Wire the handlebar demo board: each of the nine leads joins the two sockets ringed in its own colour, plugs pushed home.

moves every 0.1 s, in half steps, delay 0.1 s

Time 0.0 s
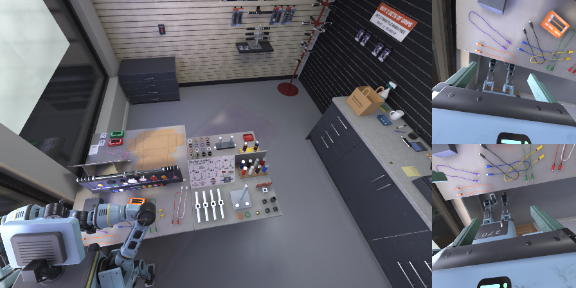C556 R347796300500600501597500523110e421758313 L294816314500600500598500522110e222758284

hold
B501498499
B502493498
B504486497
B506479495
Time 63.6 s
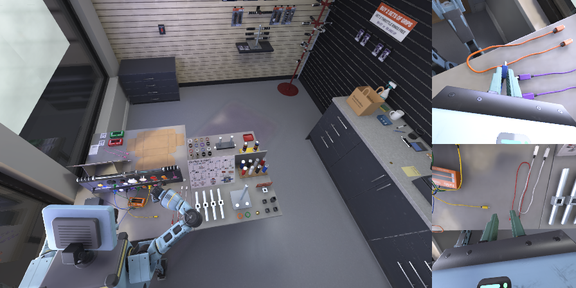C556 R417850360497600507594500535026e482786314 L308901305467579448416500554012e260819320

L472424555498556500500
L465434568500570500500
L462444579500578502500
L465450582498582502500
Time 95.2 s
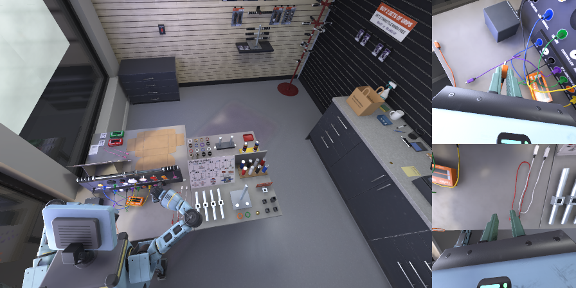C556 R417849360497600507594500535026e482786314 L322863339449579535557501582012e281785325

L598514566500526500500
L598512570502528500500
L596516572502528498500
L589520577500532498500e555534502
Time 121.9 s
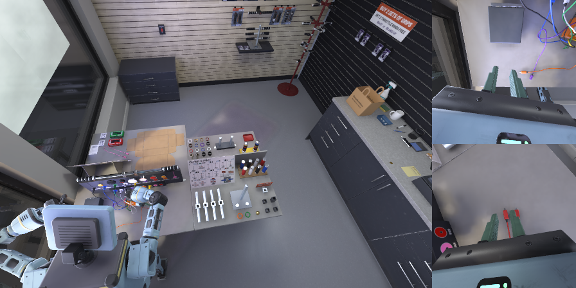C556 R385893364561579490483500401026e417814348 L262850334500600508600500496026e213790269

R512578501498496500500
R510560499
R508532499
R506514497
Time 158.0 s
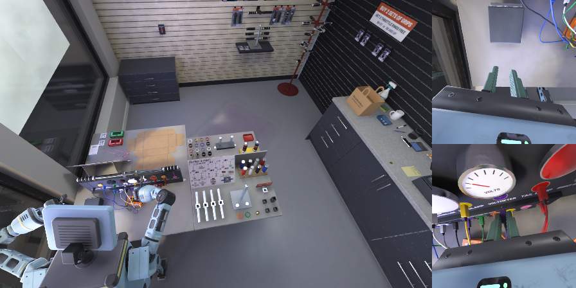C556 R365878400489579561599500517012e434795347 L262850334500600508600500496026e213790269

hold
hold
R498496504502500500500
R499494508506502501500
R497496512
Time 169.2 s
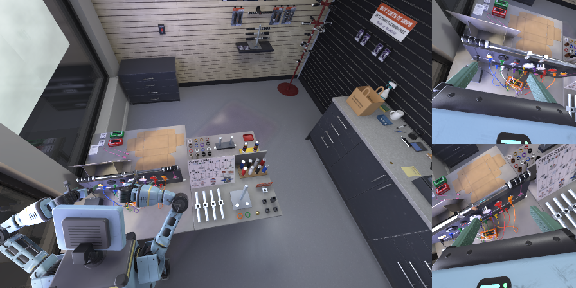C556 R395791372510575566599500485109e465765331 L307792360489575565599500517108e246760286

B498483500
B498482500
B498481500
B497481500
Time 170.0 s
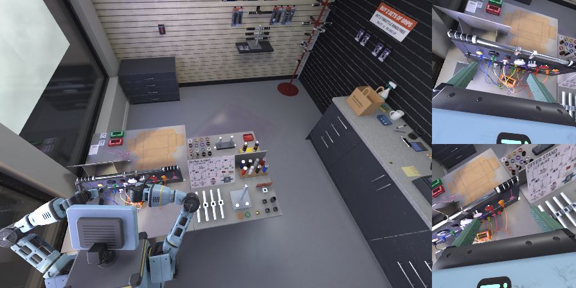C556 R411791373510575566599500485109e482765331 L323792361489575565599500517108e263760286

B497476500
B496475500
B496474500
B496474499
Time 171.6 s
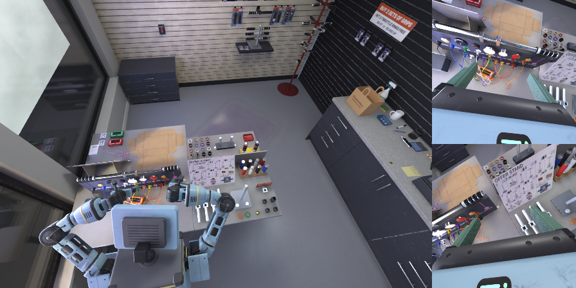C556 R463791374510575566599500485109e533765333 L375792362489575565599500516108e314760288

B496465500
B496464500
B495463500
B494463500
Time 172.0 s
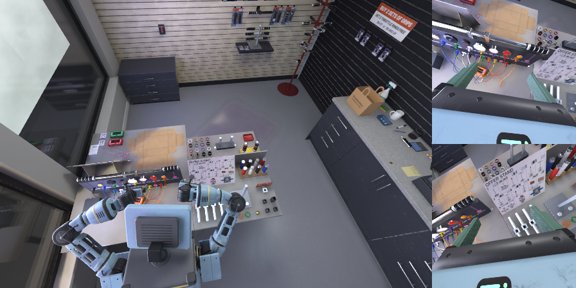C556 R478791375510575566599500485109e549765333 L390792363489575565599500516108e330760289

B494462500
B495462500
B495461500
B495461499
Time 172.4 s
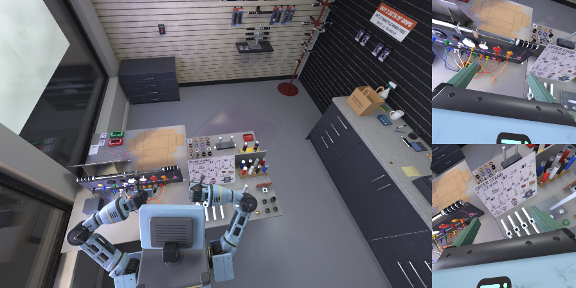C556 R495791375510575566599500485109e566765334 L407791363489575565599500516108e346760289

B495461499
B495460500
B494460500
B494459500
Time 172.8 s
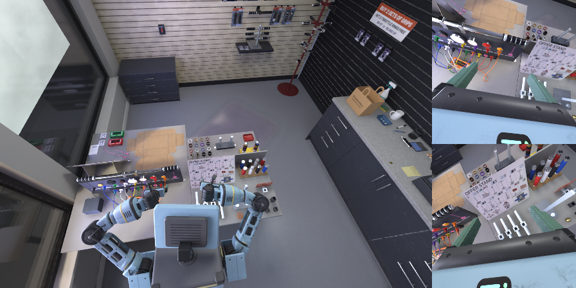C556 R513791375510575566599500485109e583765334 L425792364489575565599500516108e364760290

B494459500
B495459500
B495459500
B494459500
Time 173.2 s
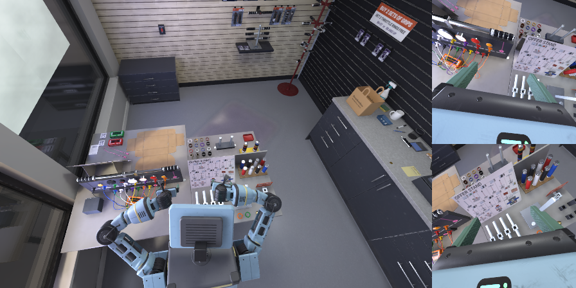C556 R531791376510575566599500485109e601765334 L443791364489575565599500516108e382760290

B494458500
B494458500
B494458500
B494458500
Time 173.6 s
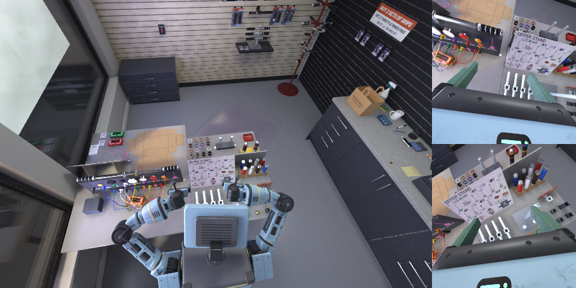C556 R549791376510575566599500485109e619765335 L461791365489575565599500516108e400760290

B494458500
B494458500
B495458499
B495458499
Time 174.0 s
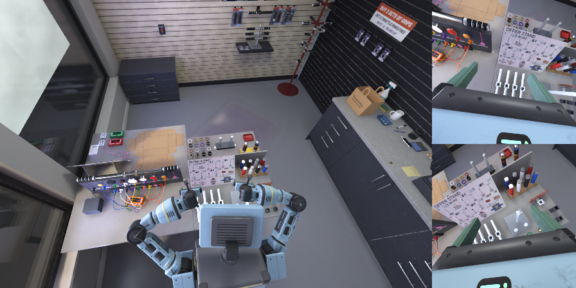C556 R567791377510575566599500484109e638765335 L479791365489575565599500516108e418760291

B494458500
B494457500
B494457500
B494458500
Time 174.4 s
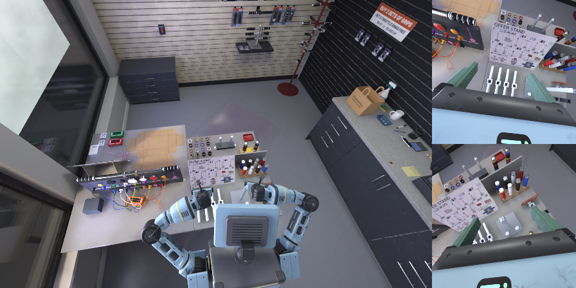C556 R588791377510575566599500484109e656765335 L500791366489575565599500516108e437760292

B494458500
B494458500
B495459500
B495459500
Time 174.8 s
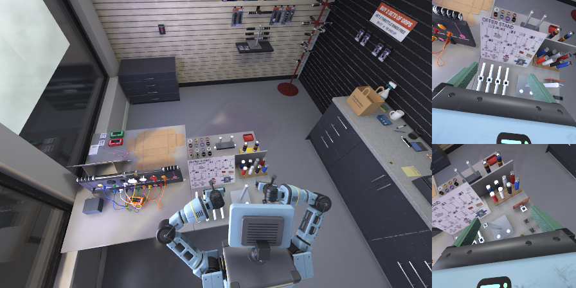C556 R604791377510575566599500484109e674765336 L516791366489575565599500516108e455760292

B494459500
B494459500
B494459500
B495460500
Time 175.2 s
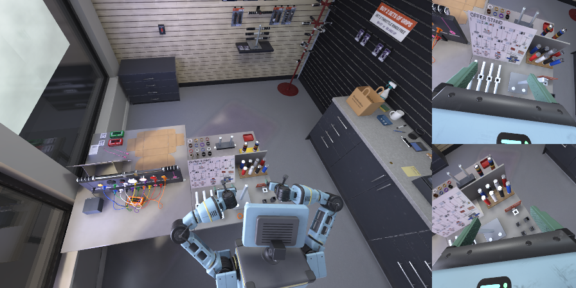C556 R622791378510575566599500484109e692765336 L534791366489575565599500516108e473760292

B495460500
B495460499
B494461499
B494461500
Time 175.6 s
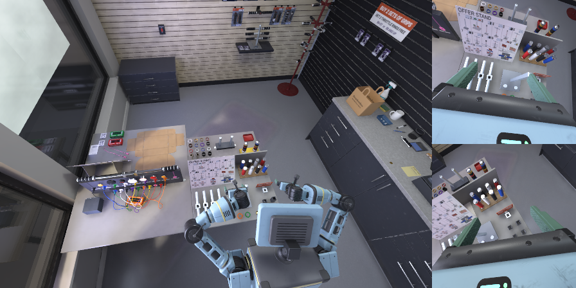C556 R642791378510575566599500484109e710765337 L554792367489575565599500516108e490760293

B495462500
B495462500
B495462500
B495463500
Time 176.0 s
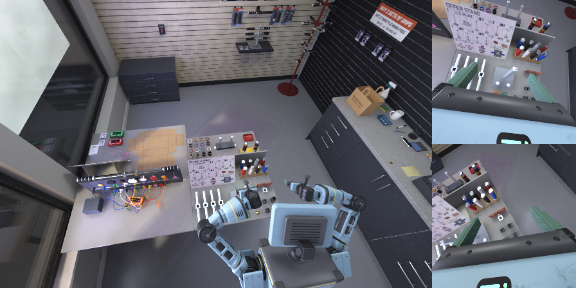C556 R656791379510575566599500484109e726765337 L568792368490575565599500516108e507760293

B495464500
B495464500
B495464500
B495465500
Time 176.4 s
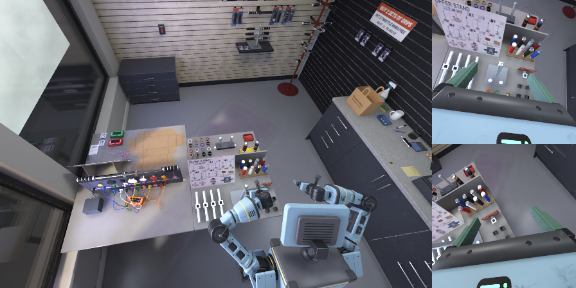C556 R674791379510575566599500484109e742765337 L586792368489575565599500516108e522760294

B495466500
B496467500
B496467500
B496468500
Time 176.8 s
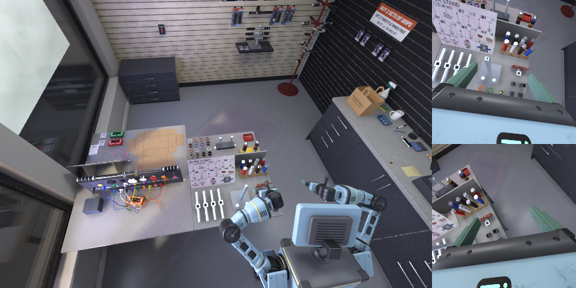C556 R686791379510575566599500484109e757765338 L598791368489575565599500516108e537760294

B495468500
B495469500
B496470500
B496471500
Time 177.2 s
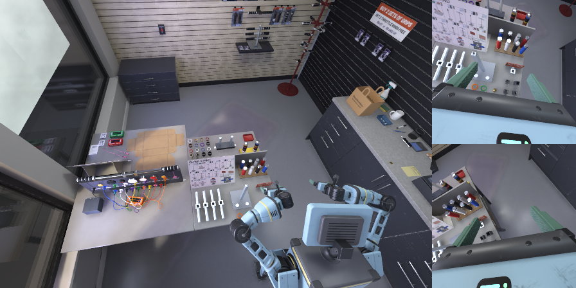C556 R700791379510575566599500484109e770765338 L612791368489575565599500516108e551760294

B496471500
B496472499
B497473499
B497474500
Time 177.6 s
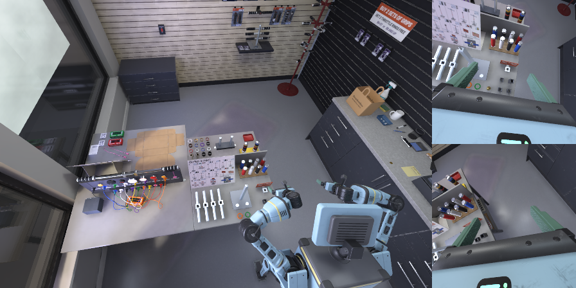C556 R714791380510575566599500484109e783765338 L626791369490575565599500516108e563760295

B496475500
B496475500
B497476500
B497477500
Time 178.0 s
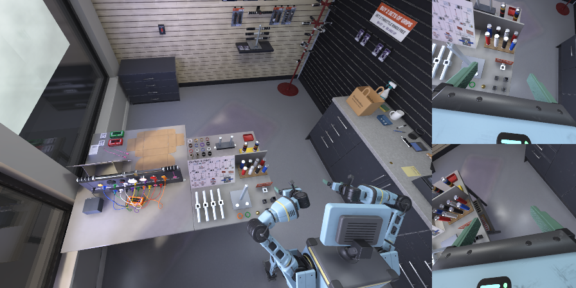C556 R723791380510575566599500484109e793765338 L635791369490575565599500516108e574760295

B497478500
B497479500
B497480500
B497481500
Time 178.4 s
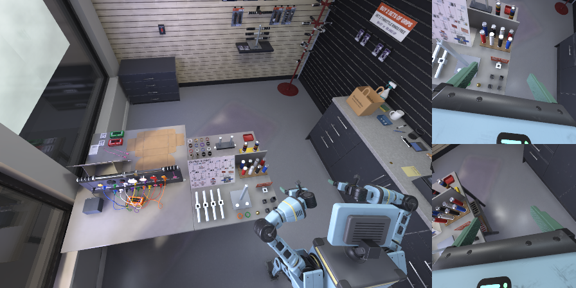C556 R732791380510575566599500484109e803765338 L644792369490575565599500516108e583760295

B498482500
B498483500
B498484500
B498485500
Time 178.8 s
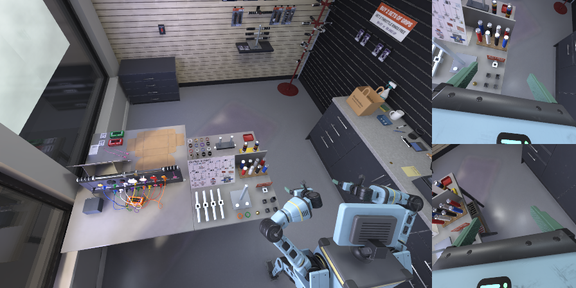C556 R740791381510575566599500484109e810765339 L652792370490575565599500516108e590760295

B498485500
B498486500
B498488500
B498489500
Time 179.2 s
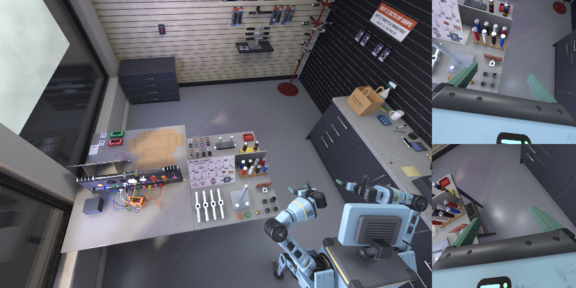C556 R746791381510575566599500484109e816765339 L658791370490575565599500516108e596760295

B499490500
B499491500
B499492500
B499492500
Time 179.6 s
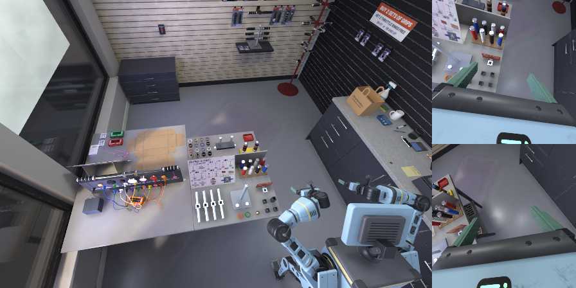C556 R750791381510575566599500484109e820765339 L662792370490575565599500516108e600760295

B499493500
B499495500
B499496500
hold
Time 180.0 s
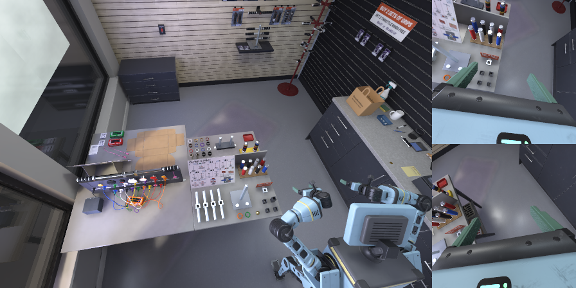C556 R752791381510575566599500484109e823765339 L664791370490575565599500516108e603760295

B500498500
hold
hold
hold
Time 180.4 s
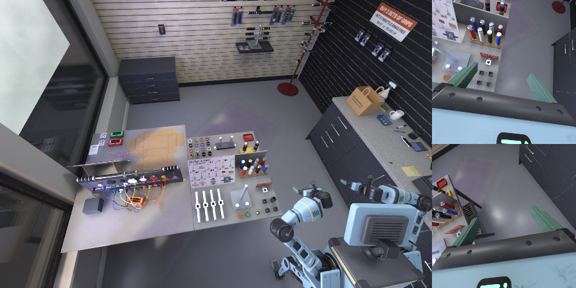C556 R753791381510575566599500484109e823765339 L665792370490575565599500516108e603760296

hold
hold
B501499501
B502497501
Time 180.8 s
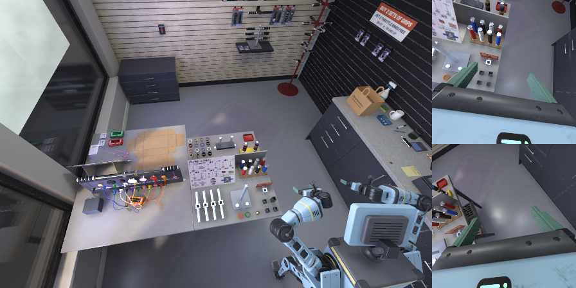C556 R753791381510575566599500484109e823765339 L665791370490575565599500516108e603760296

B504496502
B506495503
B507493505
B508491506
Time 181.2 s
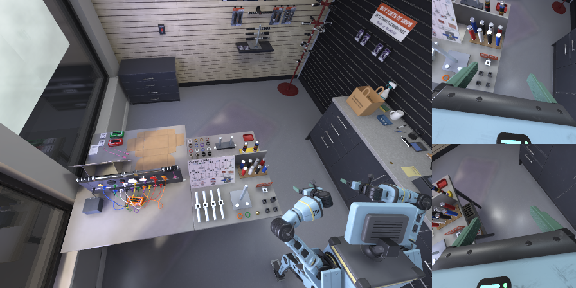C556 R753791384510575566599500485109e824765343 L665792372489575565599500517108e605760297

B510490506
B511489507
B512487508
B514485509
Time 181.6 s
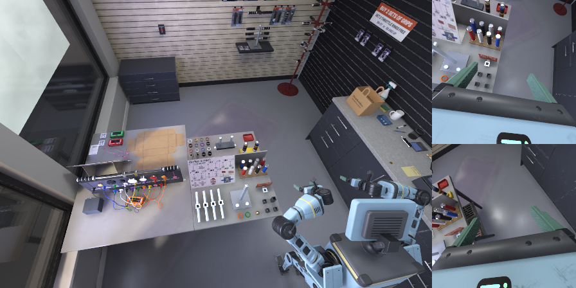C556 R755791389508575566599500487109e826765350 L667792376488575565598500519108e608760300

B516484510
B517483511
B518482512
B520480512
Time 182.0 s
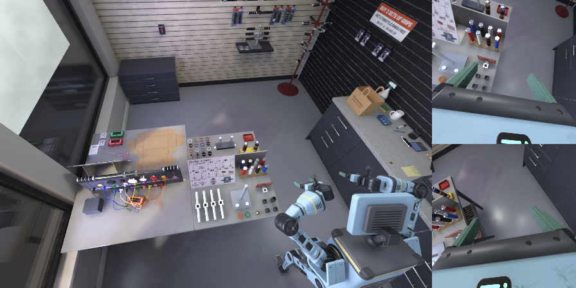C556 R756791399506575566600500490109e829765361 L669792382485575565598500522108e613760304

B521479513
B522477514
B523476515
B525475516
